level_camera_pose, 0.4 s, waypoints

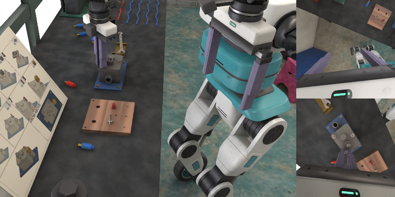R -131 642 979, 0 100 0, 68 0 -74, 12. L 197 422 577, 0 100 0, -44 0 90, 128. Base. Camera 727, 4 63 78, 100 -6 0
R467660495500600500568500426012 L549606394500600500456500590128 B500500500

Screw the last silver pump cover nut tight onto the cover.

R467660495500600500495500400000
